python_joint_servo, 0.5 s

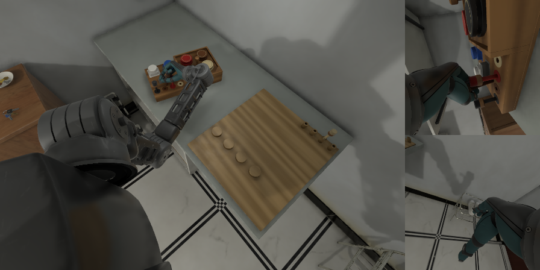R joints -54 54 47 131 58 -57 14, 367 -465 928, 0 0 -100, 100 0 0, 96, tips 15 -12 123, 21 106 124, 4 106 125, -13 107 122. L joints 5 10 42 91 -68 -95 9, 190 689 862, -89 11 -44, -10 -99 -6, 0, tips 15 -40 123, 24 -49 125, 7 -49 124, -10 -42 58. Torso joints 358. Base. Head 72 64. Camera 179 59 1501, 14 42 -90, 95 -31 0
right.servo_j([-0.951, 0.948, 0.817, 2.278, 1.016, -0.998, 0.246])
right.gripper.move(0.096)
right.move_thumb(0.015, -0.012, 0.123)
right.move_index(0.021, 0.106, 0.124)
right.move_middle(0.004, 0.106, 0.125)
right.move_ring(-0.013, 0.107, 0.122)
left.servo_j([0.079, 0.176, 0.736, 1.586, -1.180, -1.654, 0.159])
left.gripper.move(0.000)
left.move_thumb(0.015, -0.040, 0.123)
left.move_index(0.024, -0.049, 0.125)
left.move_middle(0.007, -0.049, 0.124)
left.move_ring(-0.010, -0.042, 0.058)
torso.move(0.358)
base.move(0.000, 0.000, 0.000)
head.move(1.255, 1.117)

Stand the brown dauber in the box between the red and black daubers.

left.servo_j([0.083, 0.181, 0.737, 1.616, -1.179, -1.670, 0.117])
left.move_thumb(0.015, -0.044, 0.122)
left.move_index(0.023, -0.046, 0.124)
left.move_middle(0.006, -0.048, 0.123)
left.move_ring(-0.010, -0.043, 0.056)
head.move(1.253, 1.117)
